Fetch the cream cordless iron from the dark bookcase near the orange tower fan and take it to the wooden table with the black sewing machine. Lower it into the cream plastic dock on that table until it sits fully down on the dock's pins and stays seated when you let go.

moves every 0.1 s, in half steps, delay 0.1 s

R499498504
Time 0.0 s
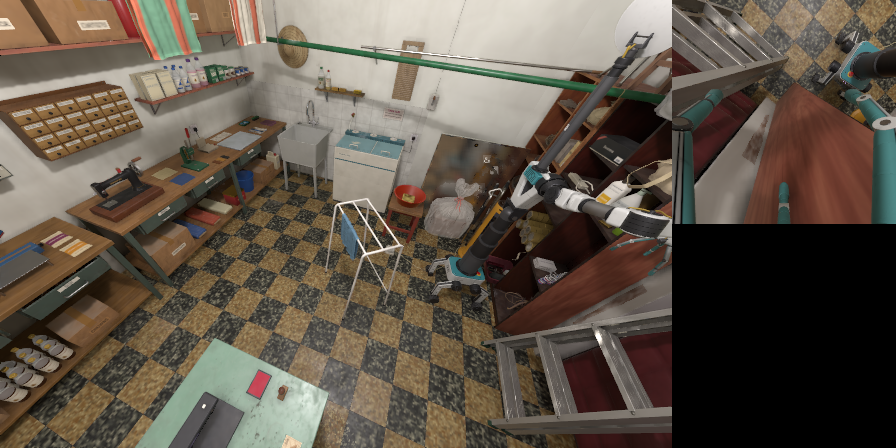C544 R913722429500600500518500598175t500404700i583548700m417548700e825644415

B495500498
B482501492
B467503486
R486492506 B455504481
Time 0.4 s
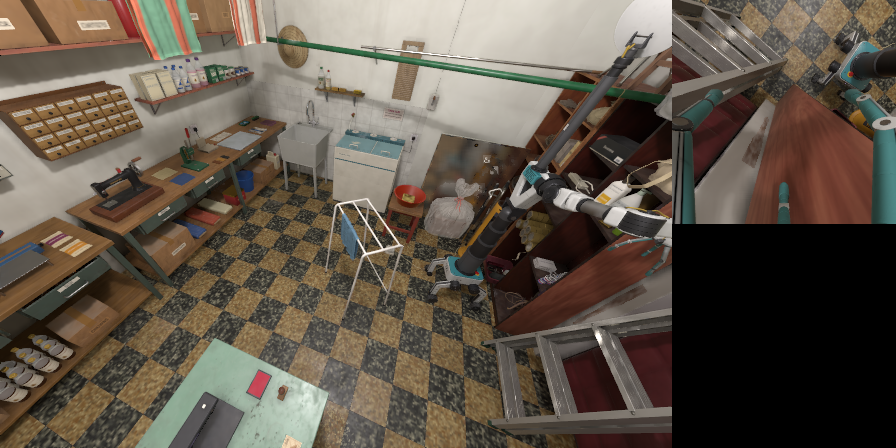C544 R908722429499600500520500598175t500404700i583548700m417548700e821644416

B450504478
B452503479
B461503483
B476502489
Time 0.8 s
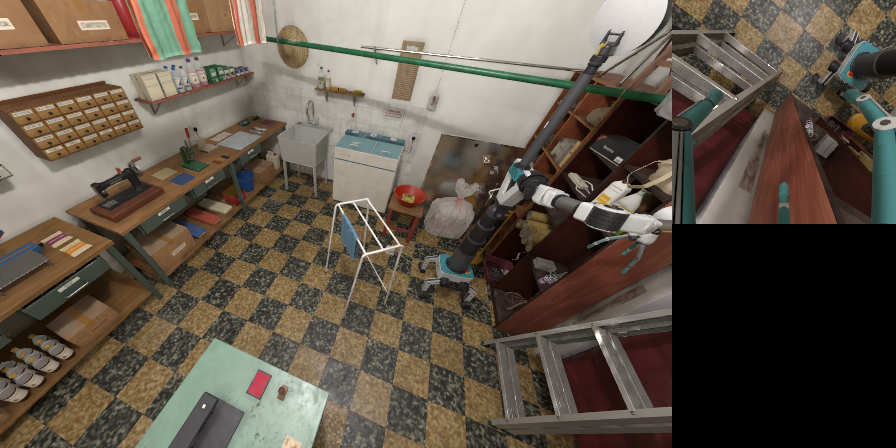C544 R878721430500600500526500597175t500404700i583548700m417548700e793644422

B490503495
B491510495
B482521491
B473531488
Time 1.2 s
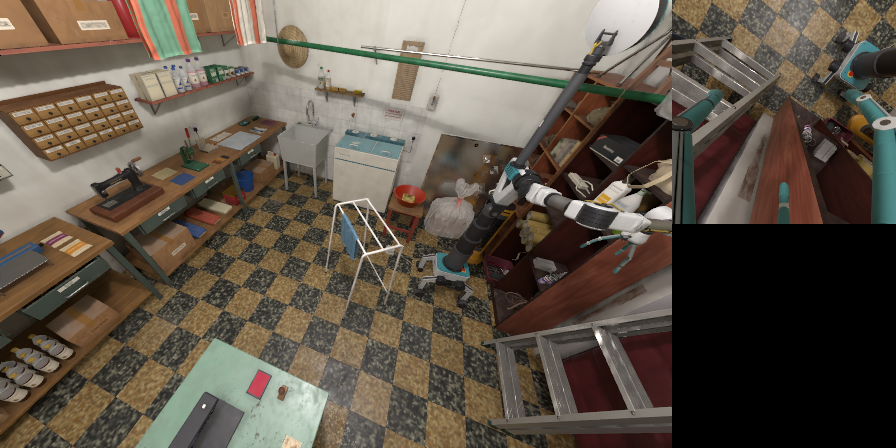C544 R871723431499600501528499596175t500404700i583548700m417548700e783644427

B470535487
B472532487
B479522491
B490510496
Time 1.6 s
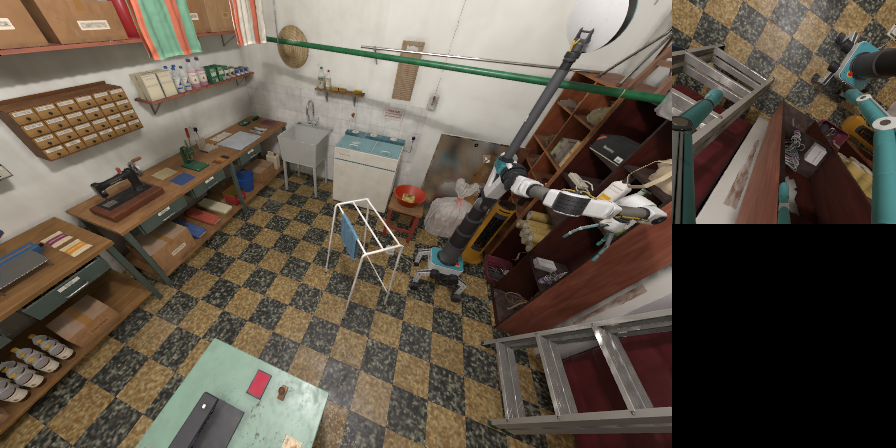C544 R857720450500600499531500595175t500404700i583548700m417548700e770643444

B498508503
B500519510
B498535516
B496550520
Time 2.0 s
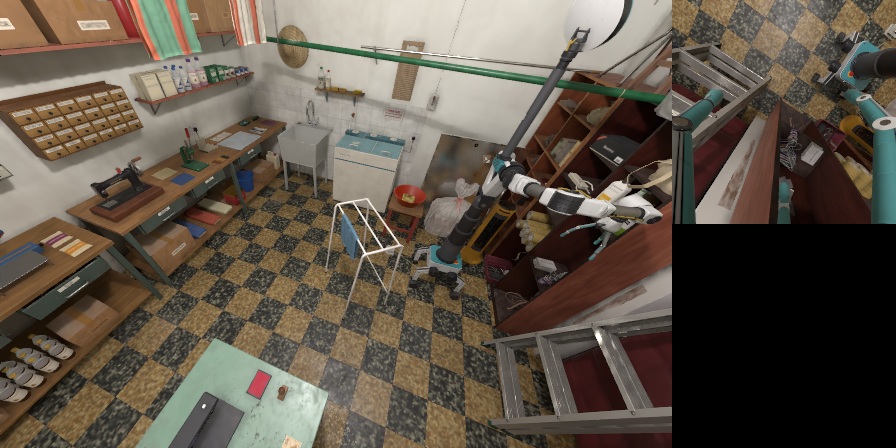C544 R859723452500600502530498595175t500404700i583548700m417548700e769645450

B495558523
B495559524
B496552522
B496539518
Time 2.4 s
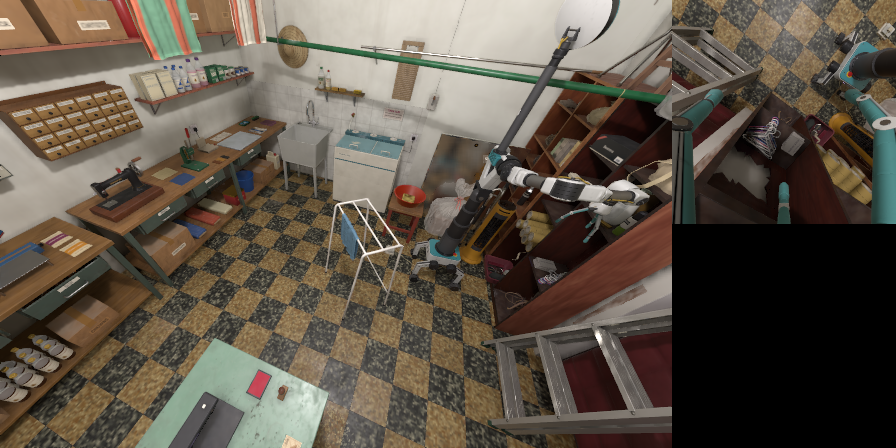C544 R874721486499600500523501597175t500404700i583548700m417548700e785642472

B497523512
B499508505
hold
hold
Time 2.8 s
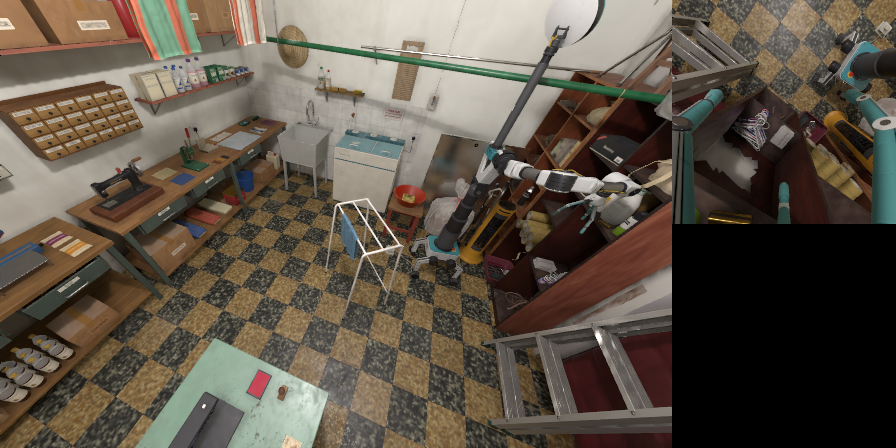C544 R879721498500600499520501598175t500404700i583548700m417548700e790645483

hold
hold
hold
hold
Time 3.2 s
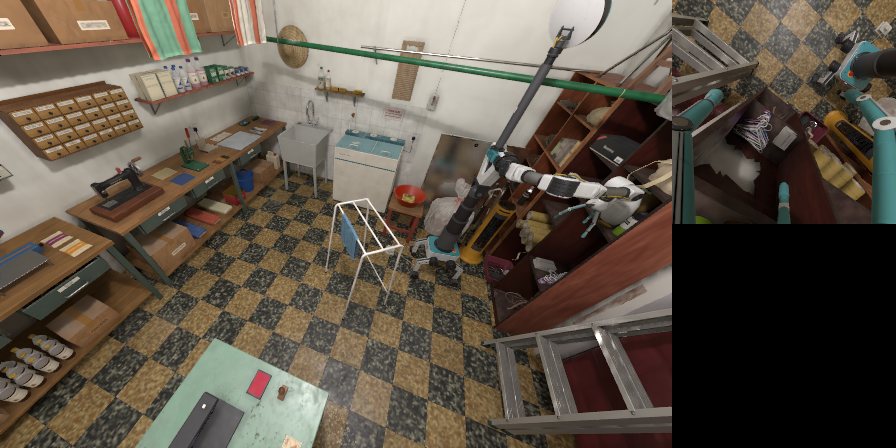C544 R879722493500600501521499598175t500404700i583548700m417548700e790645482

hold
hold
hold
hold
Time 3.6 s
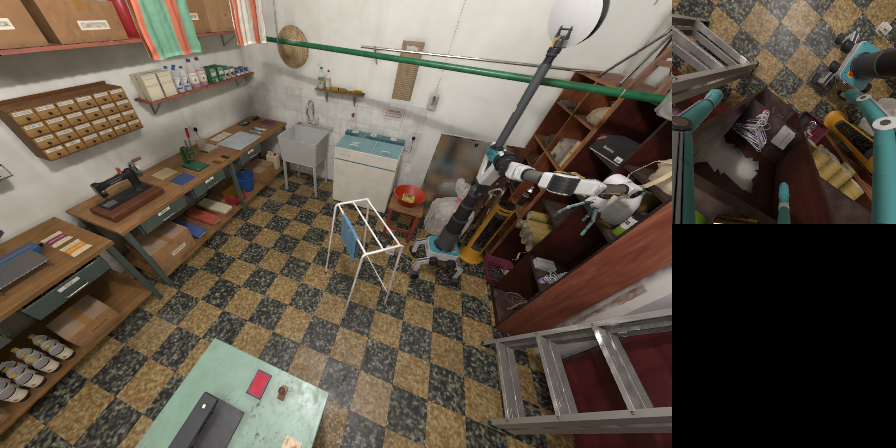C544 R879721496500600500520500598175t500404700i583548700m417548700e791644483

R496500499t500505500i496498500m504498500 B500500500
R492500497501498496500
R483502491501498493500t500505500i496498500m504498500
R477504486503496489500t500503501i496498501m504498501
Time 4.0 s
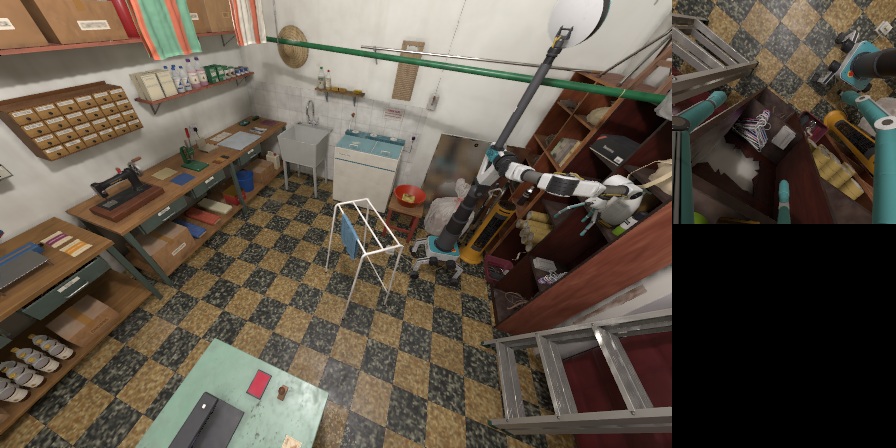C544 R879722495501600501520499598170t500409700i579546700m421546700e790645483

R476508482504494487500t500513503i484490504m517490504e451592482
R479508482504494487500t500502501i498498501m502498501e453582487
R480510483504494487500t500508501i490494502m509494502e452552497
R477512483504492484500t500494498i508505497m492505497
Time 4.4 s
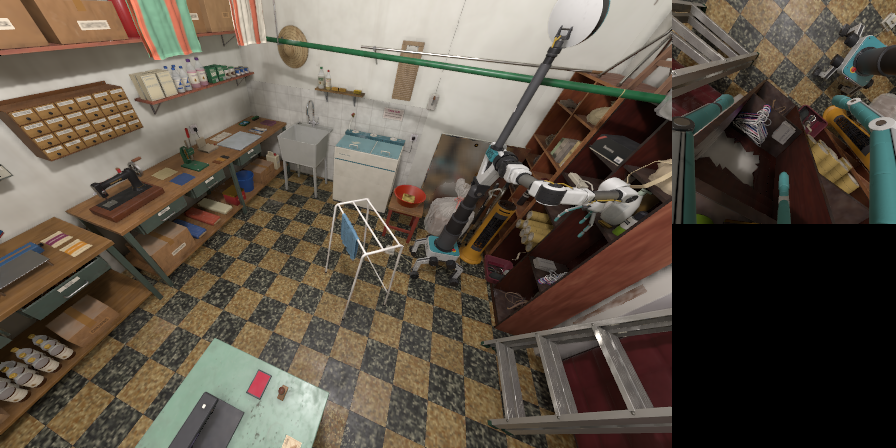C544 R875723491508600503517495598152t500416702i571540702m429540702e782657480

R473516479504490482500t500494498
R465520473504490476500m492505497
R460526469504488470500
R458536469503486463500
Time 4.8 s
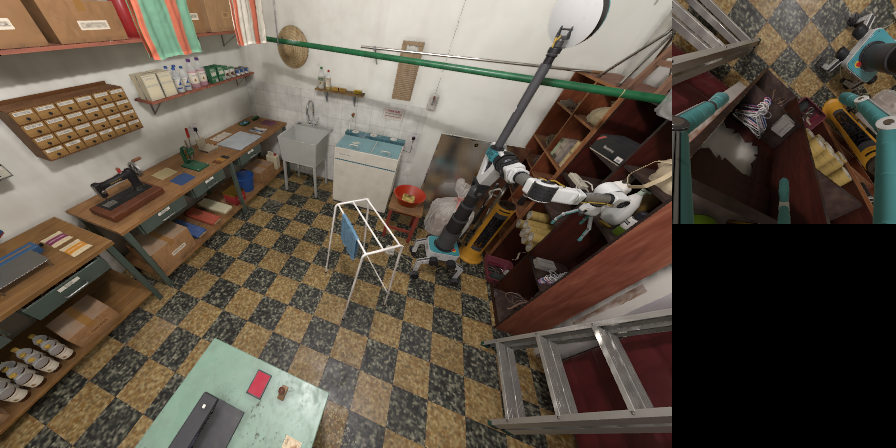C544 R872726488518598507511491599164t500411700i577544700m424544700e772655483

R459546470500484458500
R463558480494482452500
R470568490487482448500
R483576506482480445500
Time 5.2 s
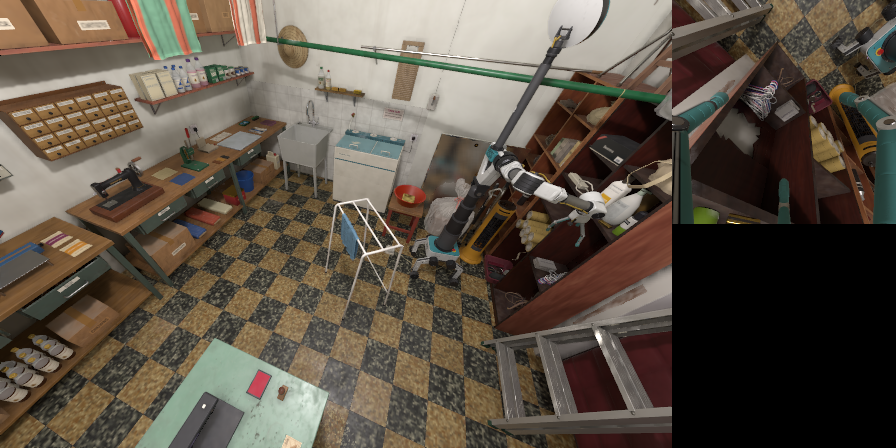C544 R868733483540591509499490600165t500411700i577544700m423544699e755649491

R496580521475480443500
R511580537468482448500
R523576548463484452500
R524560550468488462500
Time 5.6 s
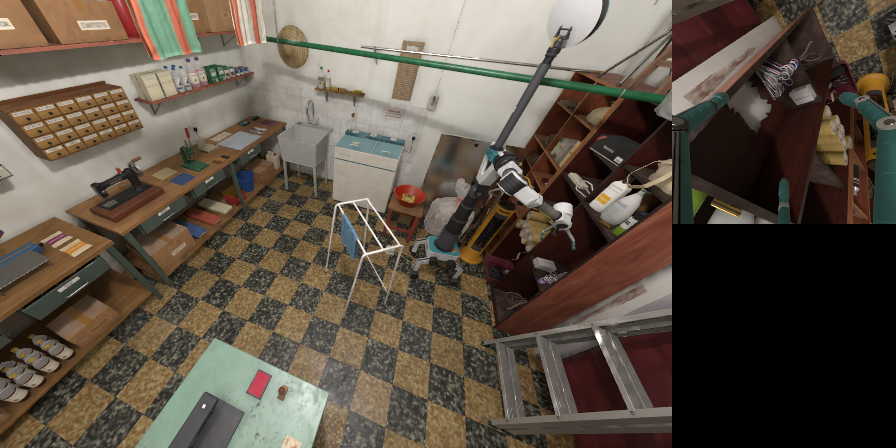C544 R869745486564576503487506599165t500411700i577544700m423544699e742655498

R523540542475492474500
R520526534480496483500
R518520530483498486500
R520520531484498487500
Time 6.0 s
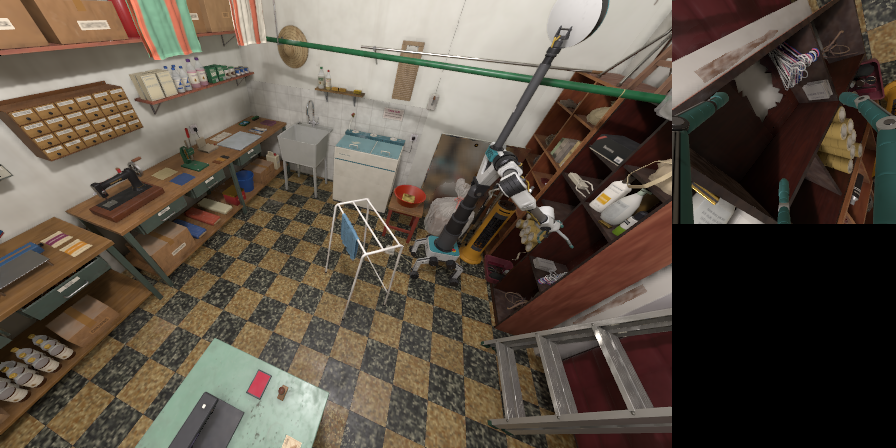C544 R873752491575566496485522596165t500411700i577544700m423544699e742657497

R523520537484496487500
R525522542483496486500
R530524547479498484500e582504458
R538532558472496480500
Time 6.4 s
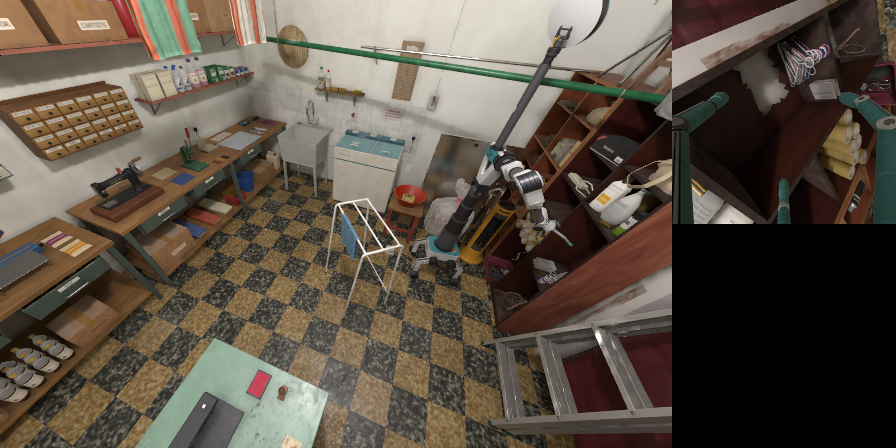C544 R876755496580560493485532594165t500411700i577544700m423544699e755648492

R547540569462496479500
R558548586453496476500
R562552596446498477500
R568552610441500477500
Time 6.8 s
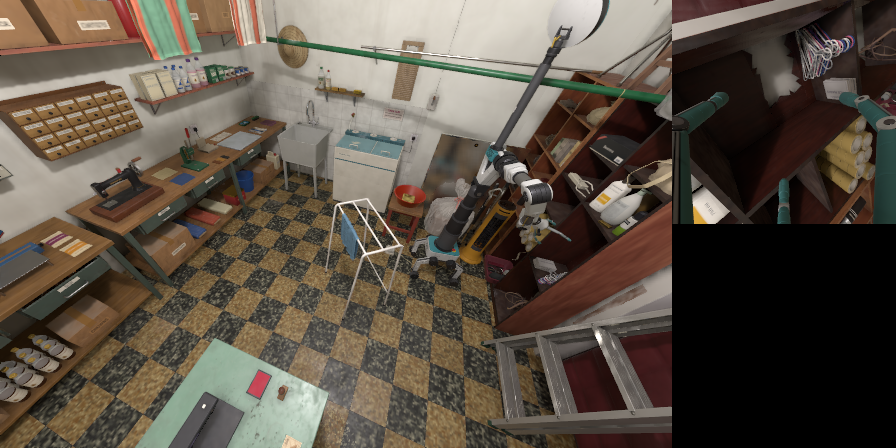C544 R885761506587547485487552585165t500411700i577544700m423544699e769659483

R572548618438500477500
R579544625435500480500
R580540629435500483500
R582532633435500486500
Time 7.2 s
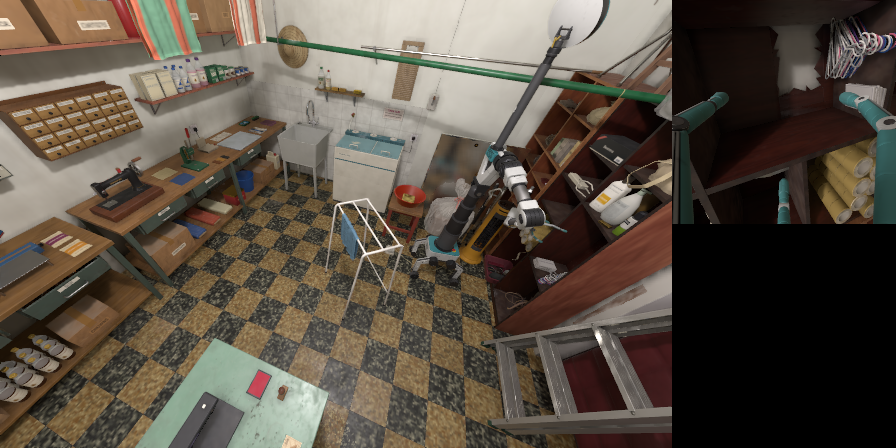C544 R897768524592529473494578562165t500411700i577544700m423544699e785697480

R583526635436500490500e610684585
R583518637436498493500e612656595
R583512637439498496500e610630599
R582502636439498498500e604608602
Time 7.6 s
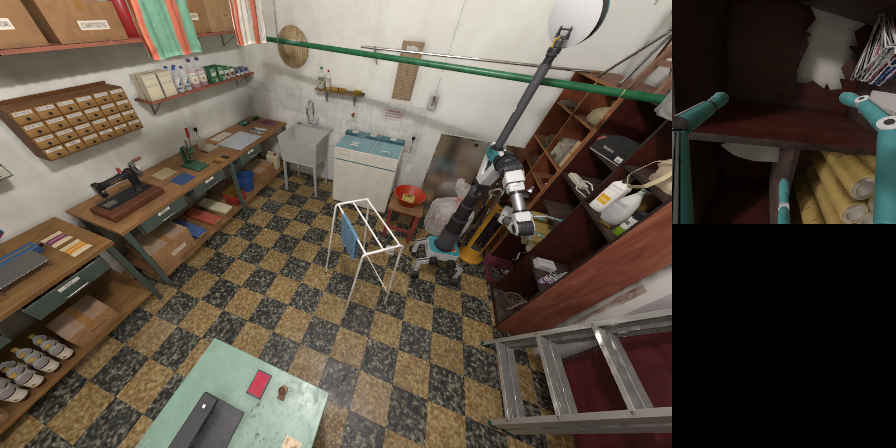C544 R910771544593512466499595531165t500411700i577544700m423544699e803730493

R579496636439498501500e602588602
R576486636439498507500e600568601
R575478637439496510500
R570468636441496514500
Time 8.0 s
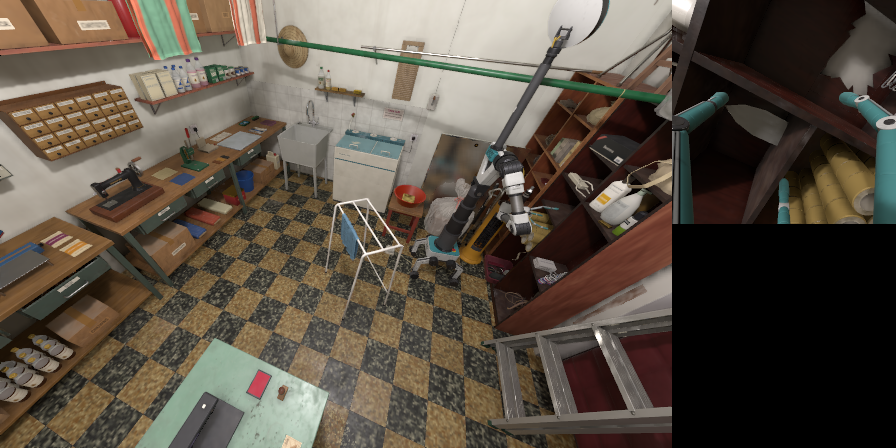C544 R923770565593501464498600498165t500411700i577544700m423544699e820747510

R568458633443496517500
R559452622448496518500e586514581
R551450610452496520500e579504571
R538456586460496517500
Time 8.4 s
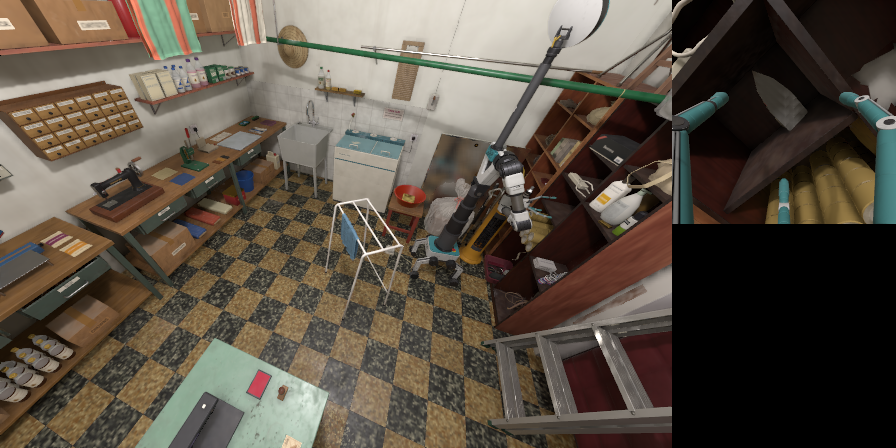C544 R934764586594498466490594468165t500411700i577544700m423544699e834752526

R525464565472496514500
R513478538483498508500
R506486520
R500494508
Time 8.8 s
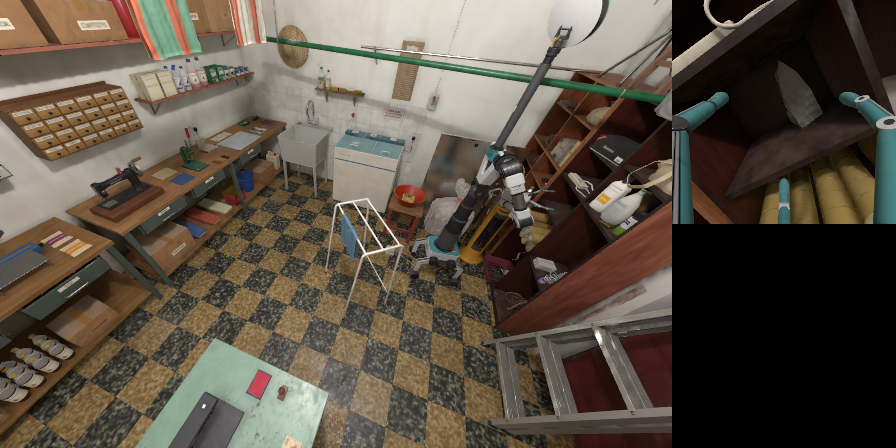C544 R938759596595500468484587453165t500411700i577544700m423544699e843752534

hold
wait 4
R497496506
hold
hold
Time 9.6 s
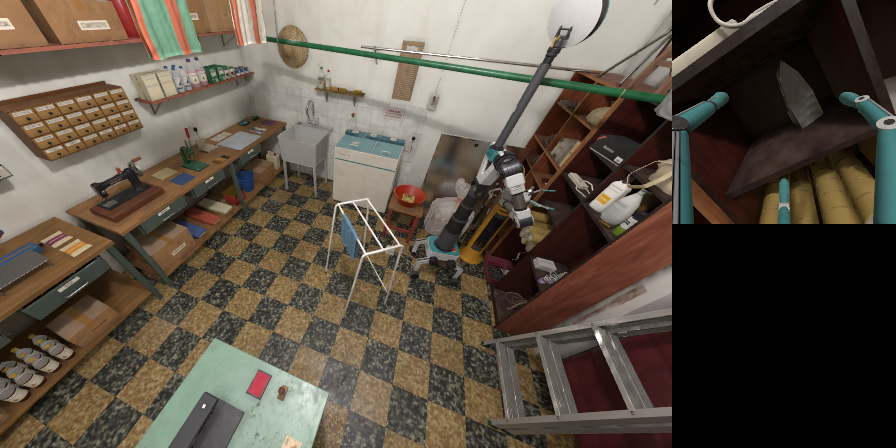C544 R938759596595500468484587453165t500411700i577544700m423544699e844752535

hold
R507498499500498500500t500501500i499499500m502499500
R518500493t500503500i496498501m505497501
R538500482500494500500t500510502i486492503m514492503
R557502472500492500500t500501501i497499501m503498501
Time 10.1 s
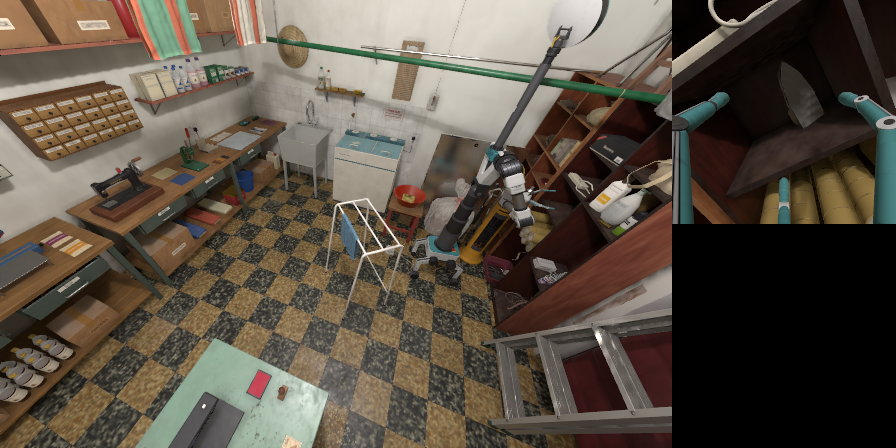C544 R939759596595500468484587453160t500413700i575543700m426543700e844752535

R576502461500490500500t500497499i504502499m495503499
R589502454500488500500i507504498e520456452
R596502446499484501500t500499499e521450448
R598502442499482501500e518446445
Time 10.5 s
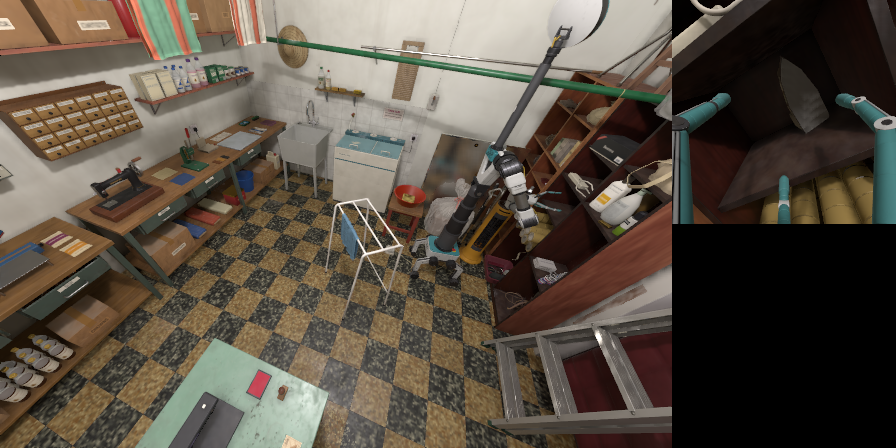C544 R950759591596500473486587452158t500414700i574543700m426543700e846748529

R596502438500482500500e513446445
R593502435500480500500e511446446
R585502438500480500500e509448452
R574502444500482500500
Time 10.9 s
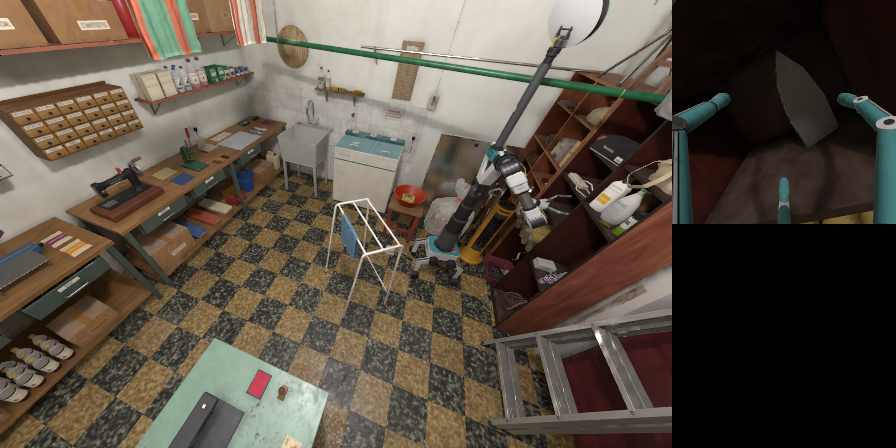C544 R967760582598500482491587451160t500414700i575543700m425543700e849739521

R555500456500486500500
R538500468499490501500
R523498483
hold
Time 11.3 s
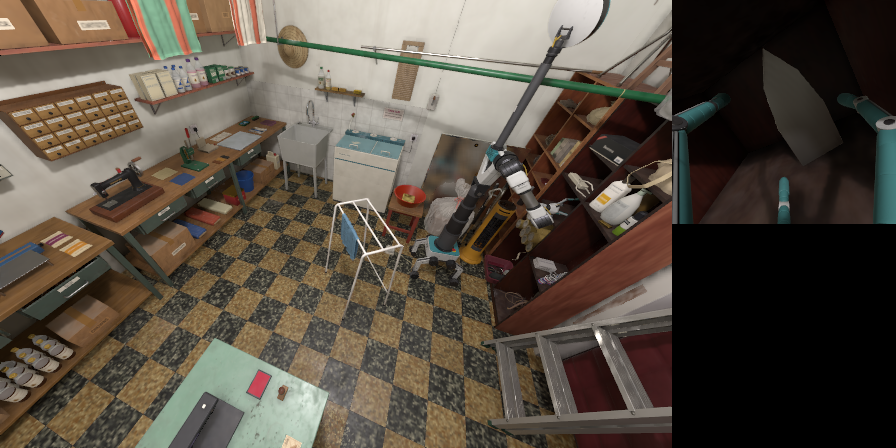C544 R977761574600500491496587450160t500414700i575543700m425543700e850734516

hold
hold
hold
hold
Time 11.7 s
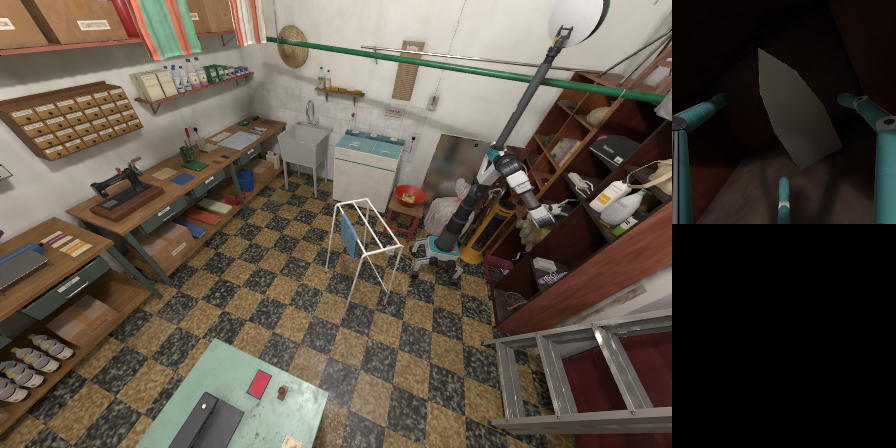C544 R979761573600500492496586450160t500414700i575543700m425543700e850733516

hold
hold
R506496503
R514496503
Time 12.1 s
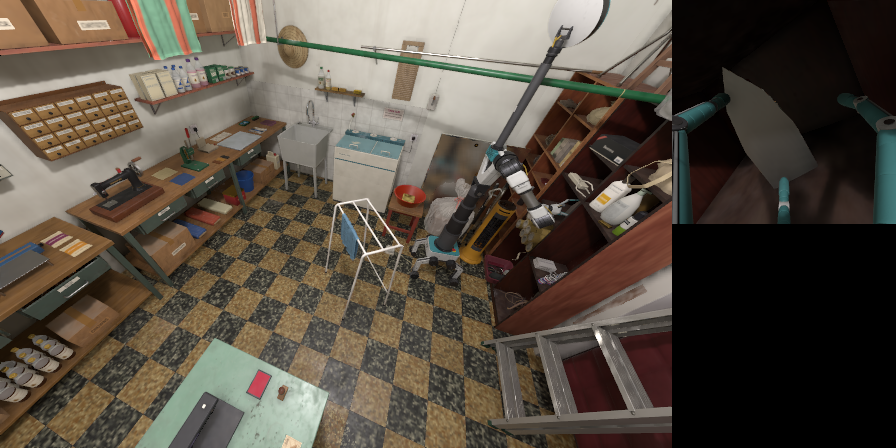C544 R979761573600500492496586450160t500414700i575543700m425543700e850733516

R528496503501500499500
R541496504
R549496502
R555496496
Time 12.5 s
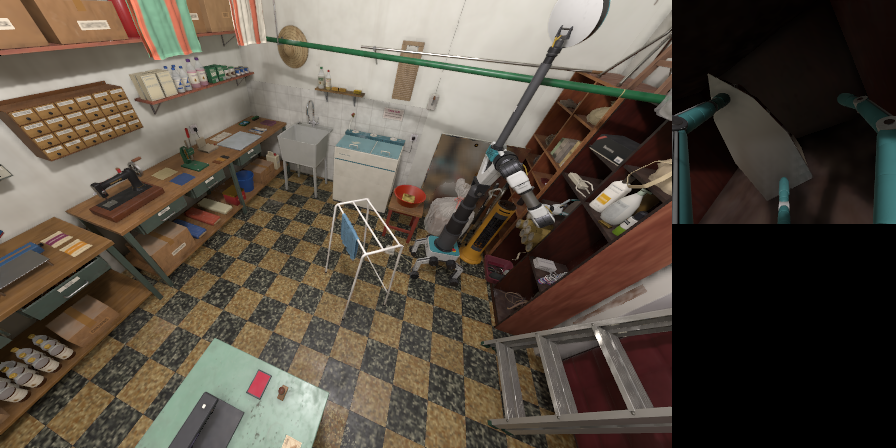C544 R982761573600500492496587450160t500414700i575543700m425544700e852733517

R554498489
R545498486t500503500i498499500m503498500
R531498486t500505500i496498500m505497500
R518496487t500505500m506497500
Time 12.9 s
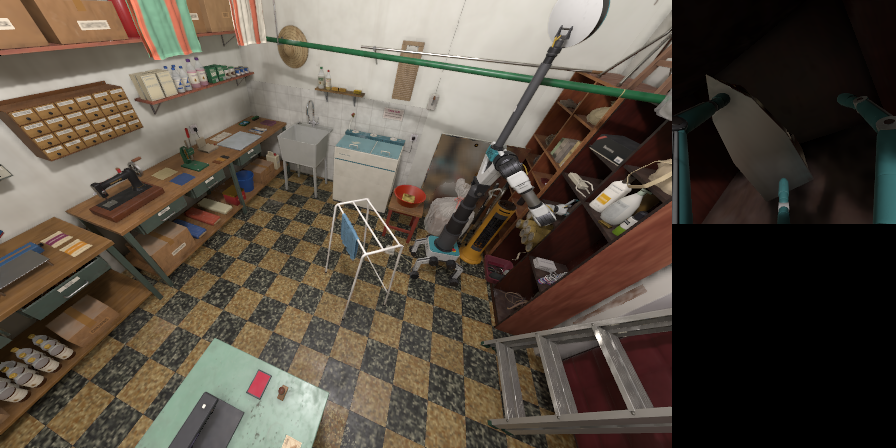C544 R991761572600500492496587450160t500414699i574543700m424543699e856732520

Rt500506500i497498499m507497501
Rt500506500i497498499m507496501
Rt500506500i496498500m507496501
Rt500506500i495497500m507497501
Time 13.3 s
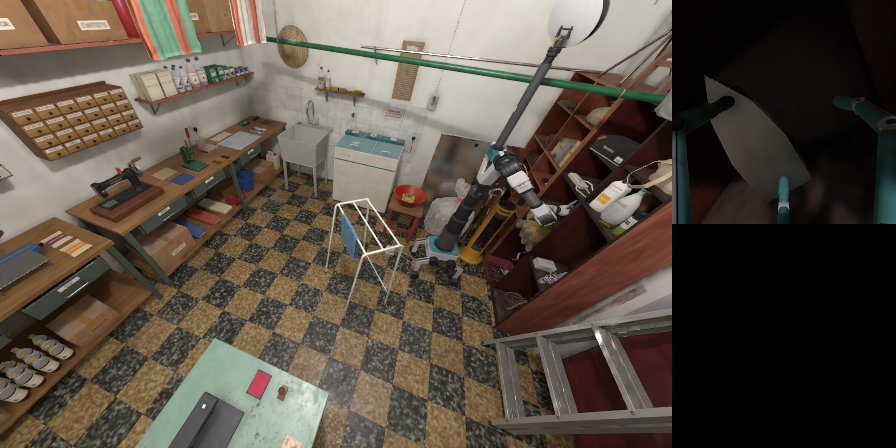C544 R993761570600500492496587450147t500421699i569540699m429541699e857731521

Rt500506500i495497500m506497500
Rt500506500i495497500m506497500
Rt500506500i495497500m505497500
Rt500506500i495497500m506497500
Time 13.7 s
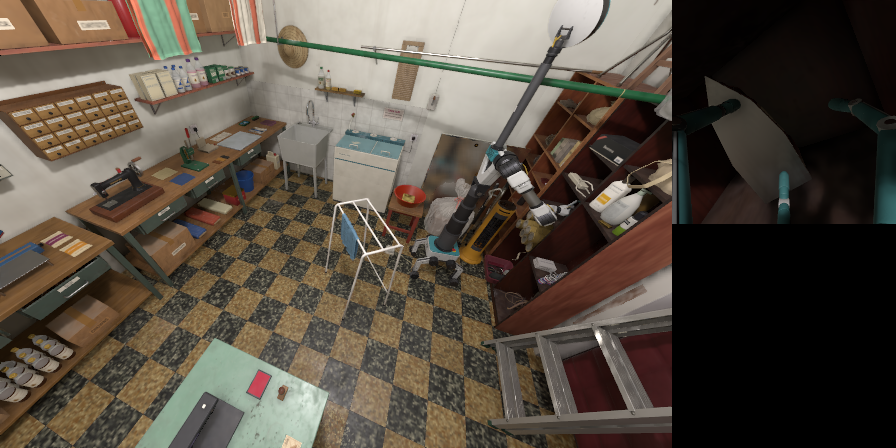C544 R993760570600500492496587450131t500429699i563536699m437537699e857731521

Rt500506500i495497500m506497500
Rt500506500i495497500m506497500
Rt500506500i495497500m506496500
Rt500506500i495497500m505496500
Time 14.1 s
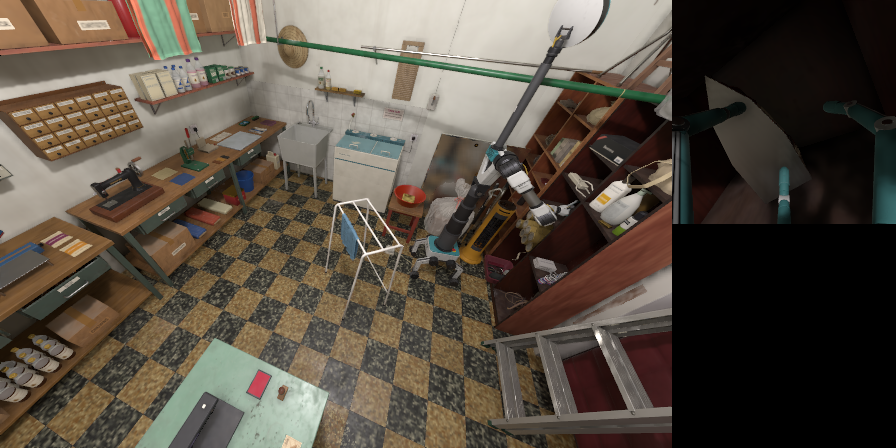C544 R993760570600500492496587450115t500437699i556532699m444533699e857731521

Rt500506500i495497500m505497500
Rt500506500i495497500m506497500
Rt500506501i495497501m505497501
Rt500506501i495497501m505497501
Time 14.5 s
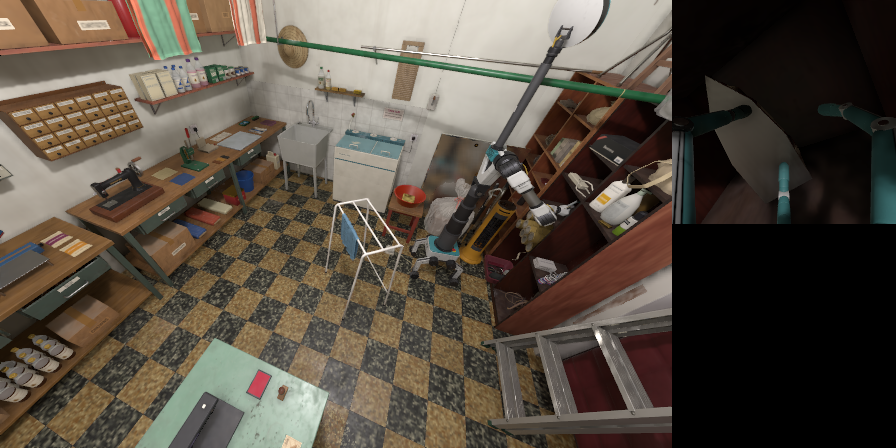C544 R993761570600500492496587450099t500446699i550529699m451528699e857731521

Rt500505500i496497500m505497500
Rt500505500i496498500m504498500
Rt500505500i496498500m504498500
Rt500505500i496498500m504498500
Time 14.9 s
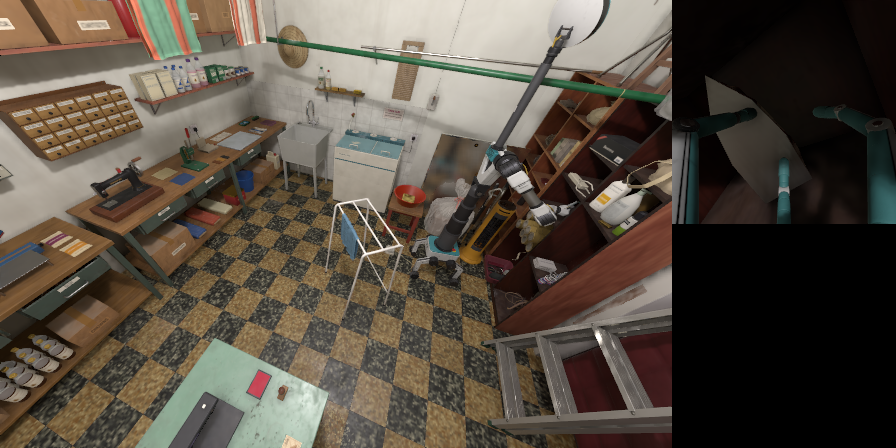C544 R993761570600500492496587450085t500453700i544525700m457525699e857731521

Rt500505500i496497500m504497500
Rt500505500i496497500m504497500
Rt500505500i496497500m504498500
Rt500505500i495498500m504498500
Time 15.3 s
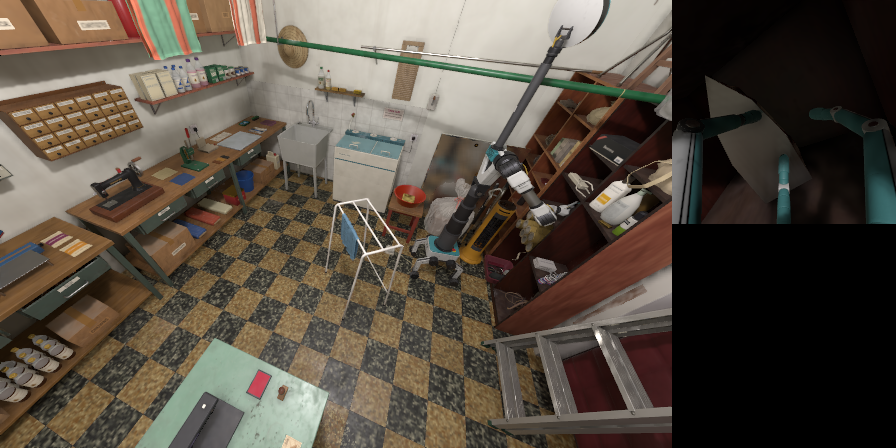C544 R993761570600500492496587450073t500460700i539522700m462522699e857731521

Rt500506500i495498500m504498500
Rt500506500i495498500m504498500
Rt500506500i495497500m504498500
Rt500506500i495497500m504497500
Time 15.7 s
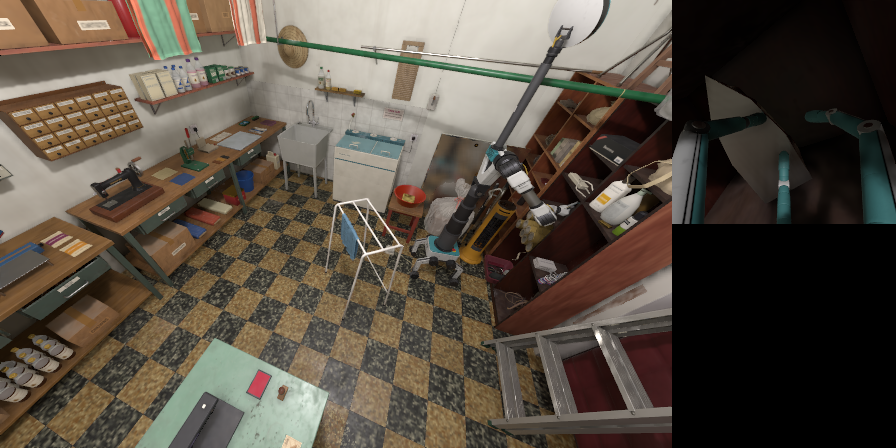C544 R993761570600500492496587450060t500467700i533519700m467519700e857731521

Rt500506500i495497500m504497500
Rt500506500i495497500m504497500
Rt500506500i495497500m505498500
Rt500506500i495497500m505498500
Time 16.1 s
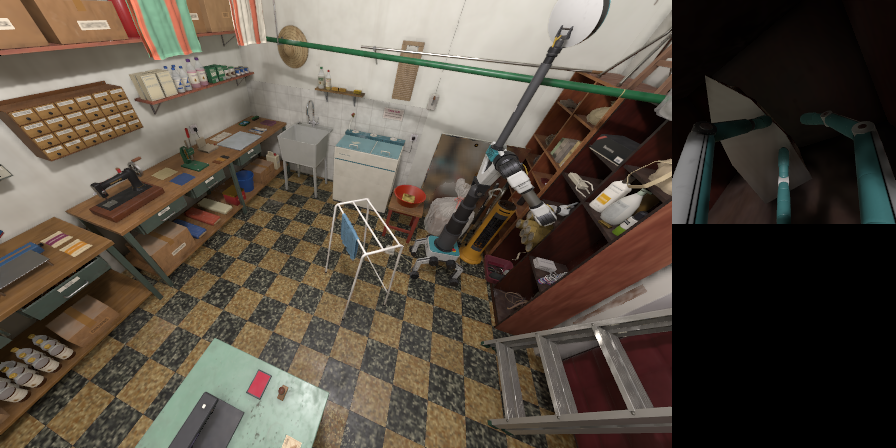C544 R993761570600500492496587450045t500476700i527516700m472516700e857731521

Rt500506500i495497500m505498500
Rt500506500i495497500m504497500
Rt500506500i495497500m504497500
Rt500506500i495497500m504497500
